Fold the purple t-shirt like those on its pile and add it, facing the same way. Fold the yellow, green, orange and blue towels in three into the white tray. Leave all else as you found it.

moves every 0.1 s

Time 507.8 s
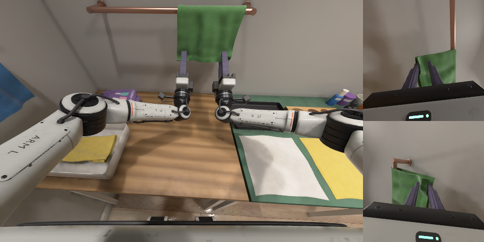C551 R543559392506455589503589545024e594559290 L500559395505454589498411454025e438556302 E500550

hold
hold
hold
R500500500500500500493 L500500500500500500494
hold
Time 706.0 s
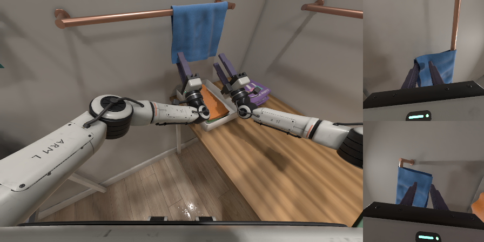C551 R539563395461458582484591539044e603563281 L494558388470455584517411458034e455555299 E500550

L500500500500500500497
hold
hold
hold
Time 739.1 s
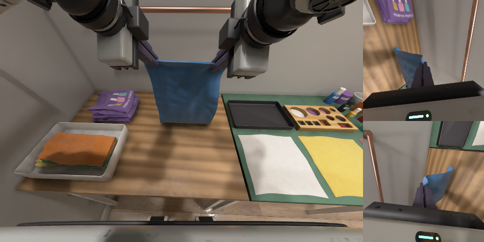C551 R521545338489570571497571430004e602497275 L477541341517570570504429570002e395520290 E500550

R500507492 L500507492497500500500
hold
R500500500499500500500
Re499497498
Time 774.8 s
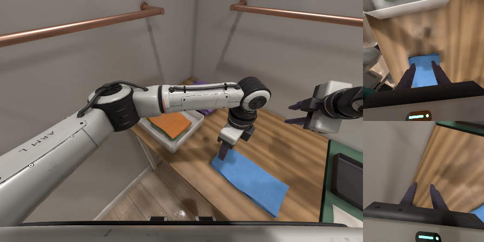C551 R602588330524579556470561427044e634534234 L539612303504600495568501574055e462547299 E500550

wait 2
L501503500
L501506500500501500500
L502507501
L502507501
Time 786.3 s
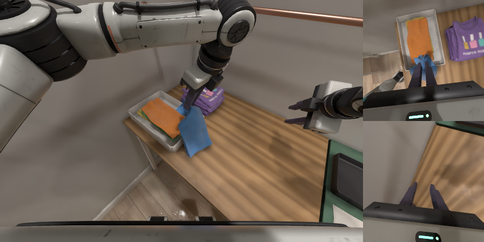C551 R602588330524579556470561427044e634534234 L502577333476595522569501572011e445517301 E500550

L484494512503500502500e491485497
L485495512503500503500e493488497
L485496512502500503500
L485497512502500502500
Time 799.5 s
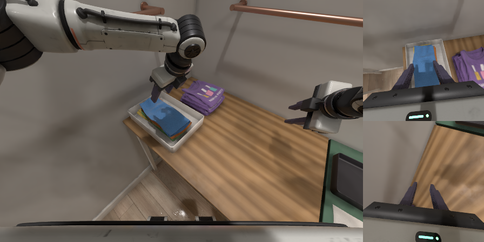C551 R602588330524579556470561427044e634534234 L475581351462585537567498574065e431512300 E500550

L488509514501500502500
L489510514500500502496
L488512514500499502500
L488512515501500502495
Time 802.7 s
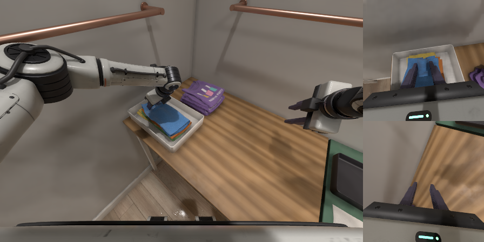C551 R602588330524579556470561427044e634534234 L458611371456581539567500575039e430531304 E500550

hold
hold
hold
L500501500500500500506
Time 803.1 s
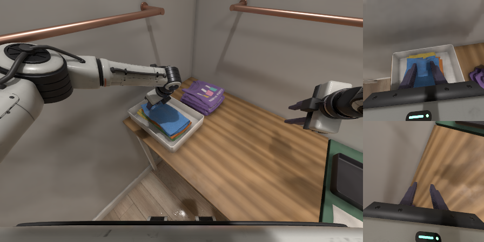C551 R602588330524579556470561427044e634534234 L459611371456581539567500575050e430531304 E500550

hold
L500502500500500500506
hold
L500502500499500500506
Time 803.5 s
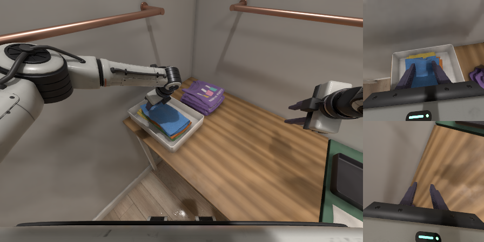C551 R602588330524579556470561427044e634534234 L459611370456580540567500575061e430531304 E500550

L500501500
hold
hold
R500500500500500500506 L502494499
R500500500500500500510 L504486497
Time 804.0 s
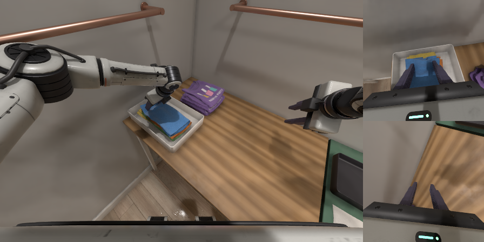C551 R602588330524579556470561427044e634534234 L459610370456581539567500575061e431530304 E500550

L505482495
R500500500500500500511 L506481494500500500503
L507481493
R500500500500500500505 L507482491500500499507e500485498
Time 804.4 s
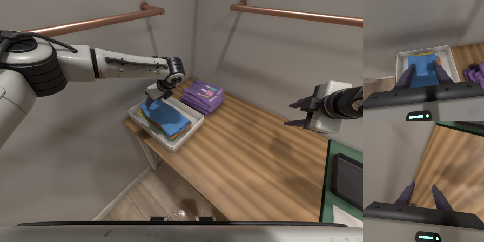C551 R602588330524579556470561427059e634534234 L461603368456581539567500574062e430526303 E500550

L509482490500500498500
R500500500500500500505 L510482488500500498504
L512482486499500499500
R500500500500500500504 L513481485499500499504
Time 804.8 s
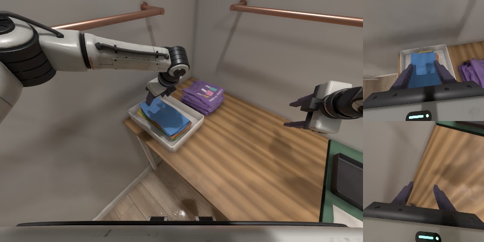C551 R602588330524579556470561427069e634534234 L466594362458582539567499574073e430520302 E500550

L513482484499501498500
R500500500500500500505 L513483483499501498504
L513484482499500498500
R500500500500500500505 L514484482499500498505
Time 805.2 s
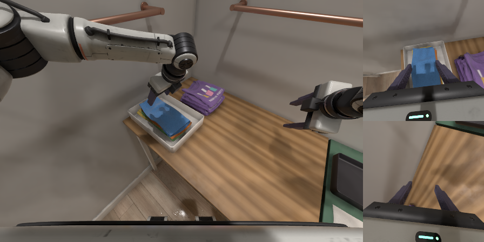C551 R602588330524579556470561427078e634534234 L472586354461584539568497573081e430515301 E500550

L514484482499501498500
R500500500500500500504 L513484482499501497505
L513485482499501496500
R500500500500500500505 L512486481499501496504
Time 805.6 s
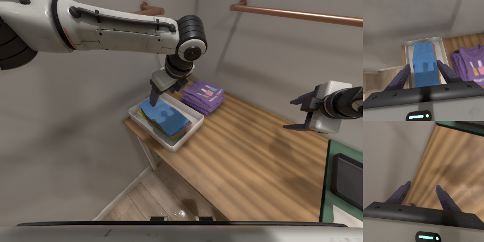C551 R602588330524579556470561427087e634534234 L478579346466586539569495572091e429511300 E500550

L512487481499500497500e500489496
R500500500500500500504 L512487481499500497504
L512488481499501497500
R500500500500500500505 L511489481499501497504
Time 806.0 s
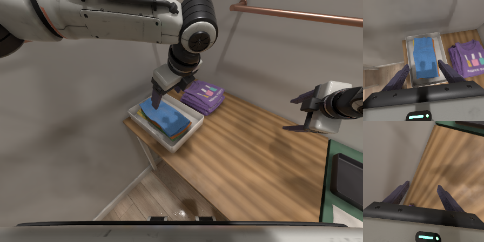C551 R602588330524579556470561427096e633534234 L483573337471588538569492572099e430507298 E500550

L510489482499501497500
R500500500500500500505 L511489482499501497504
L510491482499501497500
R500500500500500500504 L509492483499500497503
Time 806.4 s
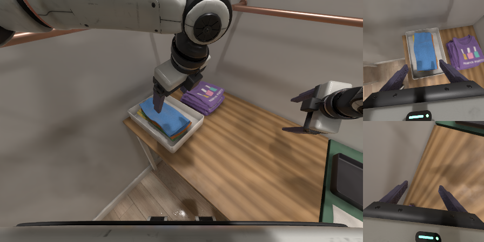C551 R602588330524579556470561427106e634534234 L488568329476589538570489571107e430505297 E500550

L509493484499500497500
L508494486499501498500
L505496492
hold
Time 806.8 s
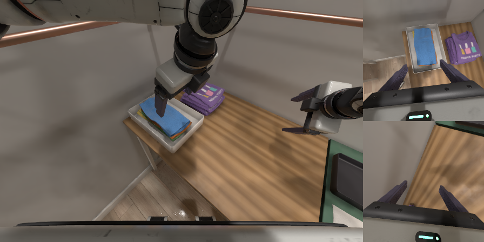C551 R602588330524579556470561427110e634534234 L491566324479590537570488570110e431503297 E500550

hold
hold
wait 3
R501500500
hold
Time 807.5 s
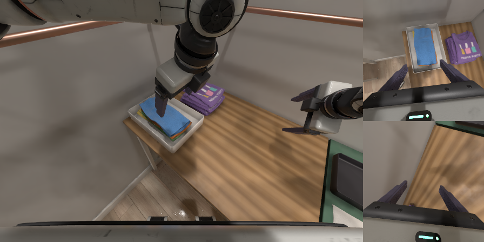C551 R602588330524579556470561427110e634534234 L491566324478590537570488570110e431503297 E500550

hold
hold
hold
hold
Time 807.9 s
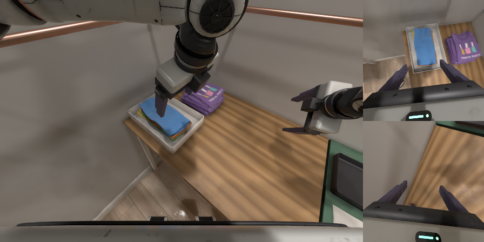C551 R602588330524579556470561427110e634534234 L491566324478590537570488570110e431503297 E500550

hold
hold
hold
hold
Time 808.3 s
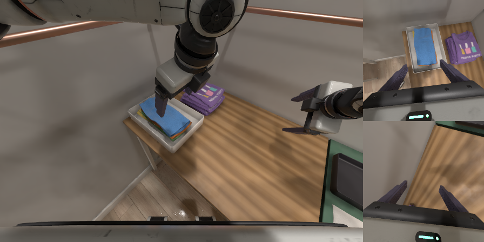C551 R602588330524579556470561427110e634534234 L491566324478590537570488570110e431503297 E500550

done
